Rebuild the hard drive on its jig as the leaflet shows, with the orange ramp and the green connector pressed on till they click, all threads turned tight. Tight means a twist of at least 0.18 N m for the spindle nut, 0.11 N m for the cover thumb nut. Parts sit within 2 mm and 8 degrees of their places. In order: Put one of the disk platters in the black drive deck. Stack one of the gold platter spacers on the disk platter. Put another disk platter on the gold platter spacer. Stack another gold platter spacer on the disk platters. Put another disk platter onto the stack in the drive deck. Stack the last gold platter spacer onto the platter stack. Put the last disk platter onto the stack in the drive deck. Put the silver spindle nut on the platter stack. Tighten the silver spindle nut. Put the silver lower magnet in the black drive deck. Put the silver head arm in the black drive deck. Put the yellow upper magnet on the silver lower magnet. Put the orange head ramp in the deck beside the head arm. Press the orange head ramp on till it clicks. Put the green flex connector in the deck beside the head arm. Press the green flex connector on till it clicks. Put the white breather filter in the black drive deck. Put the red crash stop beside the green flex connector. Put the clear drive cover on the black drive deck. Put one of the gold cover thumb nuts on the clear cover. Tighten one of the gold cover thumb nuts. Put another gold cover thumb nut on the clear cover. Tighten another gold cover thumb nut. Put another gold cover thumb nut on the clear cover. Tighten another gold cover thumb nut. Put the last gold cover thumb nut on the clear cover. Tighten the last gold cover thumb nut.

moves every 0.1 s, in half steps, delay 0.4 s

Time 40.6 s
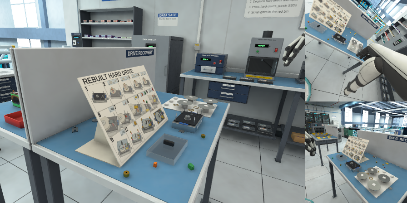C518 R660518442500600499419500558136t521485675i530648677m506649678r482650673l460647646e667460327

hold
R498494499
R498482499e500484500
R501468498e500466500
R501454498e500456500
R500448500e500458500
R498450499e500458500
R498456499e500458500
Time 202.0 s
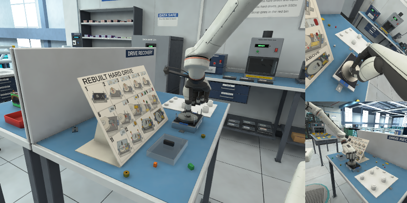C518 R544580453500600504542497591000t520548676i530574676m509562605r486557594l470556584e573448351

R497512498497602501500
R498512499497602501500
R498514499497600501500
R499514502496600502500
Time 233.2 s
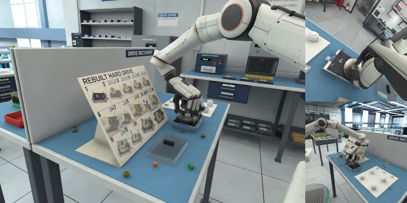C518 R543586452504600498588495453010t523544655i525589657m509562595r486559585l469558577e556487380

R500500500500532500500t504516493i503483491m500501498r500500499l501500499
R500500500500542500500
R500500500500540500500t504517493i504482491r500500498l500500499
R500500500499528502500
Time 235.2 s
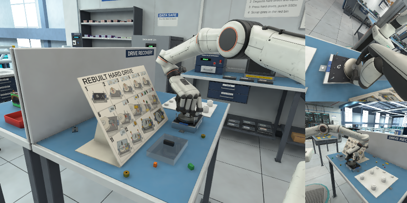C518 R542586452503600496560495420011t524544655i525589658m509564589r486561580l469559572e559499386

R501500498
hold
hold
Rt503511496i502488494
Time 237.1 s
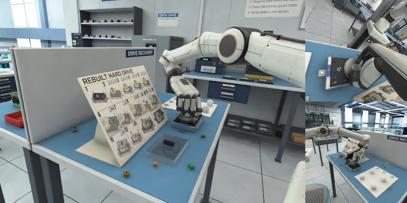C518 R543586453503600496551495414018t524539655i524595657m509562604r486558589l469556581e561503388

R501494494500426500500r500499502
R500494496501420498500
R500496496501418498500
R502498497501418498500
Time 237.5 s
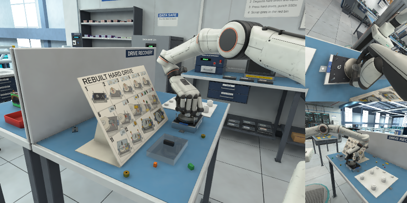C518 R543586453503600496565496424018t524539655i524594657m509562605r486558592l469556584e560500387

R502498497503436499500
R500498496503470499500
R501498498501492498500
hold
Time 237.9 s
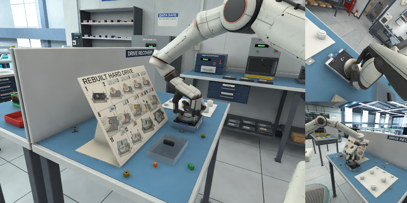C518 R543586452504600498597496474018t524539655i524594657m509562605r486557594l470555585e556483377

hold
hold
Rt501505500i501495500
hold
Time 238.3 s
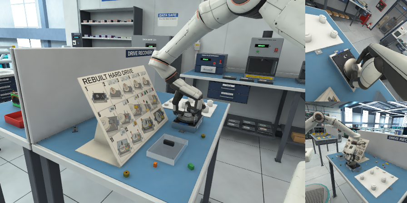C518 R543586452505600500600495496018t524539655i524594657m509562605r486557594l470555585e556474372

Rt500504500i500495500
Rt500502500i500495500
Ri501495500
Rt500500499i501496498
Rt501509495i502488494m500500497r500500497l500501497
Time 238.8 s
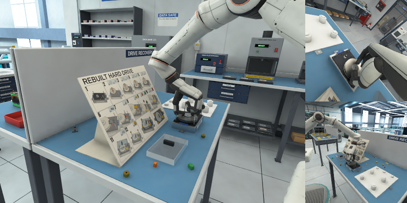C518 R543586452505600500600495496012t525543655i525590657m509562605r486557594l470555585e556474372

Rt502518491i503481489m500499495r500500496l501501496
Rt502521490i504479488r500500496
Rt503523490i505477488m500500495r500500496l501501496
R499498497500508500500m500500495r500500496
R500498500500518500500r500501496l501501497
R501498503500526500500m500500496r500501496l500501497
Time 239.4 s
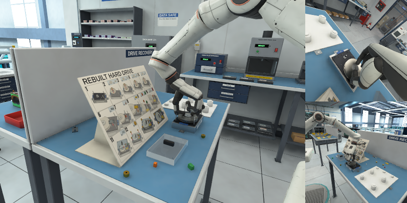C518 R543586452505600500600495495011t524543654i525589657m509561602r486557591l470556582e556474372

R501498503500532500500m500500496r500501496l500501497
R499498502502534501500
R500498500501532503500t507521490m500501496r499501496l500501497
R500498500499528502500
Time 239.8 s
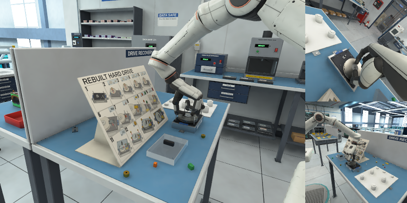C518 R543586452505600499599495488010t523544655i530588658m509561596r486557586l470557578e556476373

R500498500500526500500t509521490m500502498r499502498l500501498
R500498500500520500500
Rm500502499r500502499
hold
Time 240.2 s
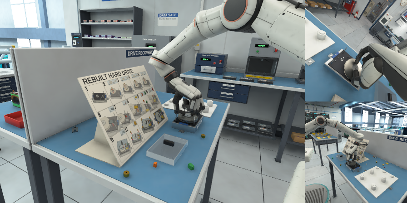C518 R543586452505600499594495465008t520545655i531588658m509561592r486558582l470558574e556483377

Rt510521490
hold
hold
Rt504511495i498486493
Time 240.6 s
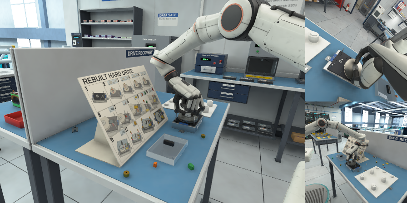C518 R543586452505600498588495453010t520545655i531588658m509564589r486561580l469559572e556487380

Rt498500500i500499500
Rt499499500i501501500
Rt499498500i501502500
R499500497500502500500t499497500i500503500
Rt500496500i499505500m500499502r500499502l500499502
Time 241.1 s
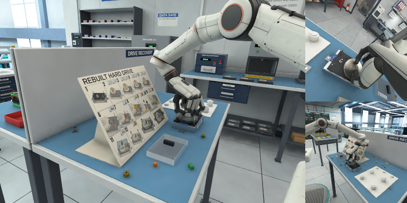C518 R543586452505600498588495453010t522545655i530588658m509564589r486561580l469559572e556487380

Rt502496500i497505499m500499508r500498506l500499504
Rt503497500i497504499m500499508r500498505l500498504
Ri497502499m500500509r500498509l501498508
Ri497500500m500499508l501498506
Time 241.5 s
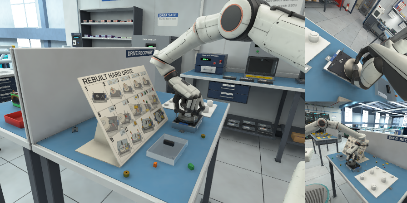C518 R543586452505600498588495452013t520542655i531590658m509564589r486561580l469559572e556488380

Rt501500500i497500500m500499507r500499506l500501504
Rr500500503l501500502
Rm500500502r500500503l501500502
R501498498500498500500
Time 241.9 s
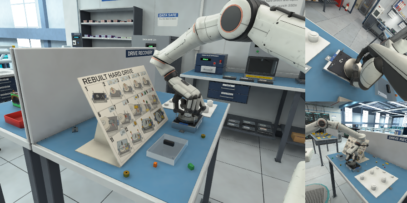C518 R543586452505600498588495452019t523539655i527595657m509563598r486558586l469557578e556488380

R501498498500494500500l500499501
R502498497500488500500l500499501
R502496497500466500500
R504496498502432501500
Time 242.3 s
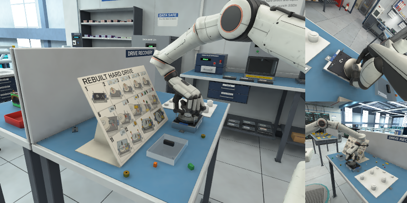C518 R543586452505600498588495452018t524539655i525595657m509562605r486557593l470556583e556488380

R502496497502430501500
R499496494501462498500
hold
hold
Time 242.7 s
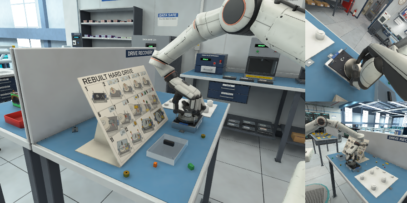C518 R543586453505600498595495471018t524539655i525595657m509562605r486557594l470555585e556484378

hold
hold
hold
Rt501503500i500497500
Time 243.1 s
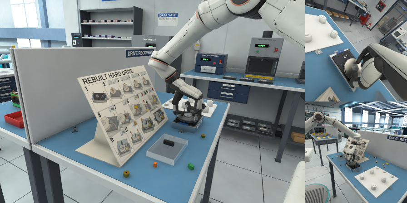C518 R543586452505600500600495496018t524539655i525595657m509562605r486557594l470555585e556474372

Rt500505500i500494500
Rt500504500
Rt500503500i500494500
Ri501494500
Rt500498500i500499499
Rt501505497i502492496m500500498r500500498l501500499
Rt502514493i503484491m500499495r500500496l501501496
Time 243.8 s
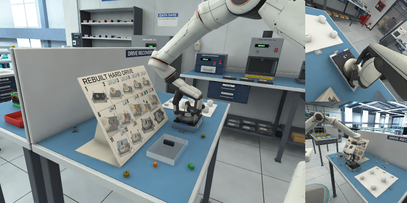C518 R543586452505600500600495495011t524543655i524590658m509562605r486557594l470555585e556474372

Rt502520491i504478488r500500496
Rm500500495r500500496l501501496
Rt503522491i505476488m500500495r500500496l501501497
Rt503522490r500500496l501501497
R501498498500502500500m500500496r500501496l500501497
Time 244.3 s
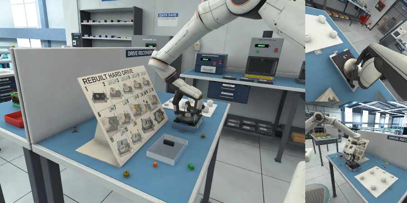C518 R543586452505600500600495495011t524543654i525589657m509562603r486557592l470556583e556474372

R501498503502512501500m500500496r500501496l500500497
R501498503502522501500m500500496r499501496l500501497
R501498503499530502500m500501496r499501496l500501497
R499498502499534502500
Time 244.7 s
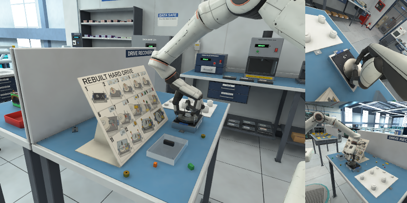C518 R543586452505600500600495495010t524543655i528589658m509561596r486557587l470557578e556474372

R499498502500532500500t507522490m500502498r500502498l500501498
R500498500500530500500
R500498500499528502500t509521490i499478487m500501499r500502498
R500498500499524502500
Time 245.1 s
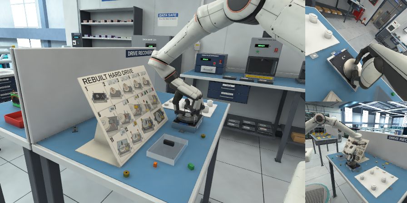C518 R543586452505600499598495480009t521544655i530588658m509562592r486558582l470558574e556478374

R498500499502514501500
R498500496502506501500
R498498496t509521489r499501500
hold
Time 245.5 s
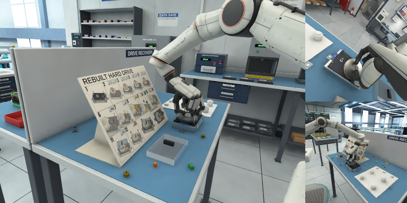C518 R543586452505600498591495458010t520545655i530588658m509564589r486560580l469559573e556485379

hold
R497498498500516500500
R497498498500528500500
R498500499500530500500t508522489
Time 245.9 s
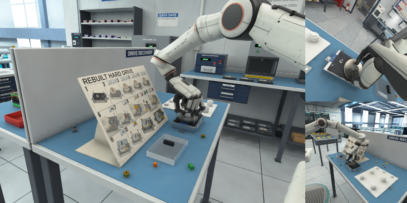C518 R543586453504600498588496453010t521544655i527588658m509564589r486560580l469559572e556487380

R498500499500526500500
hold
R498500499499506502500
hold
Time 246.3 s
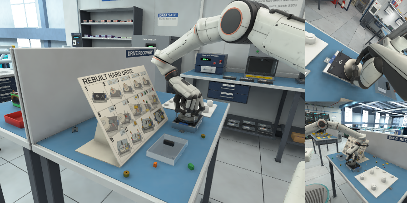C518 R543586453504600498583495444010t523544655i527588658m509564589r485561580l469559572e557490382

hold
hold
R497498498500516500500
R497498498500528500500
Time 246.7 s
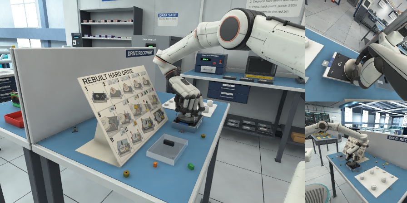C518 R543586453504600497576495436010t523544655i527588658m509564589r485561580l469559572e558494384

R498498499500530500500t508522490
R498498499500526500500
R498500499502516501500
hold
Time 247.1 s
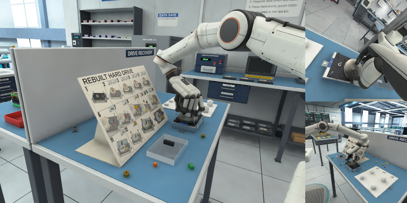C518 R543586453504600497574495433010t523544655i527588658m509564589r485561580l469559572e558495384

hold
hold
hold
R497500498500516500500t509521489
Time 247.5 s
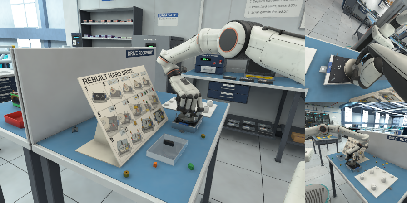C518 R543586453503600497561496421010t523544655i527589658m509564589r485561580l469559572e560499387

R497500498500528500500
R498500499499528502500
R498500499499524502500
R498498499500516500500
hold
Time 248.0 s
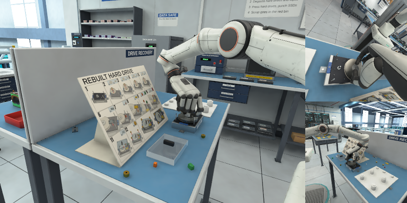C518 R543586453503600497558495419010t524544655i527589658m509564589r485561580l469559572e560500387

hold
hold
hold
Rt504511496i501488494
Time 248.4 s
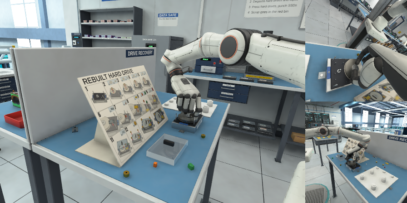C518 R543586453503600496545495411011t525544655i527589658m509564589r485561580l469559572e562505389

Rt499500500i500499500
Rt500499500i500501500
Rt500497500i500502500
Rt500496500
Rt500496500i500503500
Rt500496500i499505499m500499506r500499502l501498503
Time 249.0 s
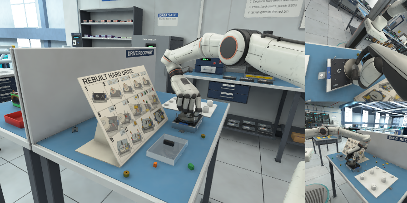C518 R543586453503600496545495411011t525545655i527590659m509564589r485561580l469559572e562505389

Rt499498500i498504498m500499508r500497509l501496505
Ri498502498m500500508r500499507l501497507
Rm500500508r500499504l500499504
Ri499499500m500499507r500500503l501500502
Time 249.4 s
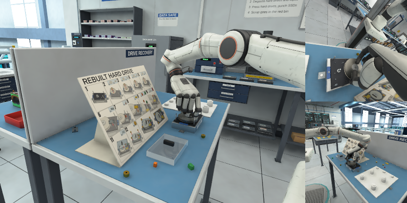C518 R542586453503600496544495410016t525540655i527592659m509564589r485561580l469559572e562505389

Rm500499506r500500503l501500502
R502492497r500500503l501500502
R502482497r500500503l500500502
R499470497m500500501l500500503
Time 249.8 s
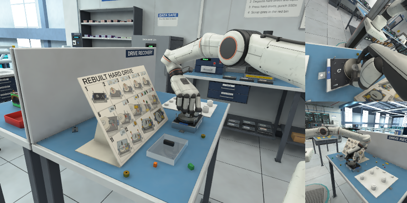C518 R542586453503600496544495410019t524539655i524595657m509562602r486558588l469556579e562505389

R499460497r500499502
R501448494503496499500r500499502l501500502
R505434489504492500500
R502412485506488499500l501500501
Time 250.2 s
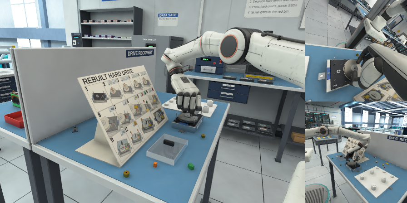C518 R543583453502600496544495410018t524539655i524595657m509562605r486558591l469556582e562504389

R503392480508482498500
R498380477511476497500
R493374477512472496500
R479376477511466493500
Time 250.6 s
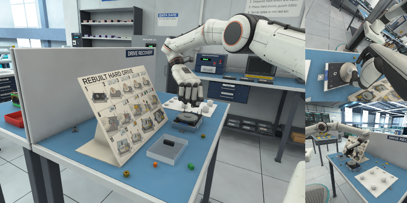C518 R543571452502600498548498412018t524539655i524595657m509562605r486557593l470555584e562496387

R461382476511460493500
R436398474512452491500
R414420475512448489500
R395444475515444488500
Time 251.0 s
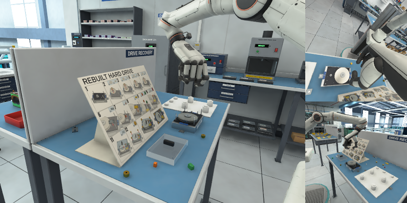C518 R542545449503600508563504423018t524539655i524595657m509562605r486557594l470555585e562476376

R383464477515442491500
R378480476516444493500
R374488478515446495500
R375494477517446496500
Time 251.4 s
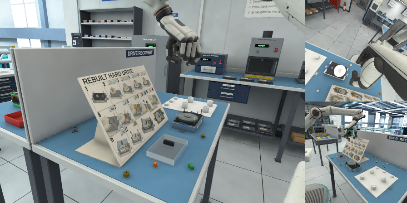C518 R526524445504598518587506452018t524539655i524595657m509562605r486557594l470555585e556465364

R377498478517448499500
R373498477515446502500
R376500480514448504500
R378502481514448504500
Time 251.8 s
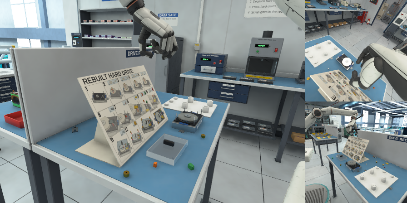C518 R497520440498595531600503496018t524539655i524595657m509562605r486557594l470555585e545464351

R378504481514450504500
R378510481513450506500
R378518483512452507500
R382530485509456508500
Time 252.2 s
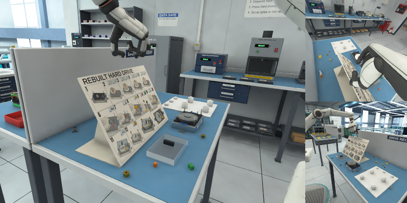C518 R469520436485592537594502534018t524539655i524595657m509562605r486557594l470555585e538465343

R385546488507460507500
R397564492506464506500
R409584495502470504500
R430600499501478503500
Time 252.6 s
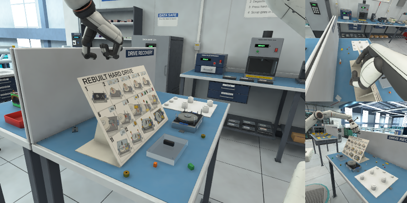C518 R445523432472589536579500561018t524539655i524595657m509562605r486557594l470555585e534467340

R451614500499484502500
R471620498499488502500
R489618495502494501500
R501616494502500501500
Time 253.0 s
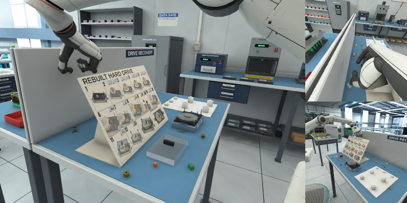C518 R424539430463588530563500578018t524539655i524595657m509562605r486557594l470555585e526478340

R508618495502504501500
R509606501503504499500
R509592501501504498500
R507574500501504498500
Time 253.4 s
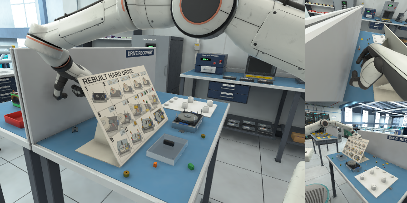C518 R418567429462588528558499581018t524539655i524595657m509562605r486557594l470555585e520490342

R504556500
R504538500500502500500
R504512500
hold
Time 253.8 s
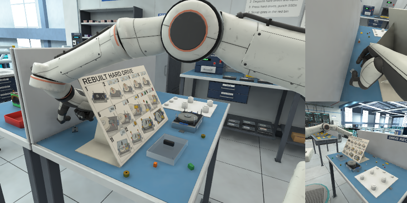C518 R419588429464588530561498579018t524539655i524595657m509562605r486557594l470555585e517501343

hold
hold
hold
R502514501
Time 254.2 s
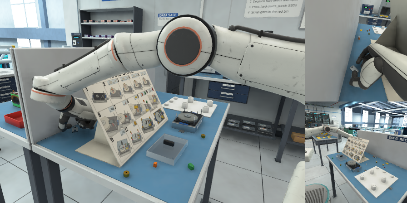C518 R419593429464588531562497579018t524539655i524595657m509562605r486557594l470555585e516505343

R501528503
R502530504
R503516502500500500500
R503504499
hold
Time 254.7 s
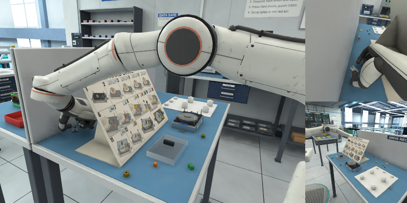C518 R419594429464588531561497579018t524539655i524595657m509562605r486557594l470555585e516505343

hold
hold
Rt499499500
hold
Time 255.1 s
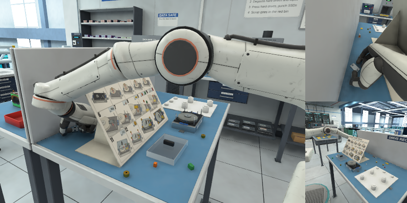C518 R419599430465588531562497579017t524539655i524595657m509562605r486557594l470555585e515509343

hold
Rt500504501i501495500
hold
Rt500504500i501495500
Rt499503500i500495500
Rt499502500i500495500
Rt499502500i500495500
Rt500503500i501494500
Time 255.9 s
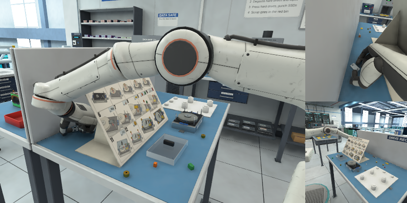C518 R419599430465588530562498579012t525542655i525590657m509562605r486557594l470555585e515509343

Rt500503500i501494500
Rt500500499i501498499
Rt500504498i501496497m500500497r500500497l500500498
Rt500508496i501493495m500499495r500500496l501500496
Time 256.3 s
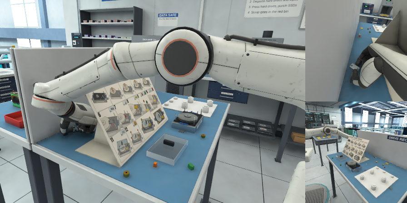C518 R419599430465588530562498579007t525545655i525585657m509562605r486557594l470555585e515509343

Rr500500496
R503500495498498499500t500510497i501491496m500500495r500500496l501501496
R503498488498494496500t501510497m500500495r500500496l501501496
R504498479495488492500r500501496
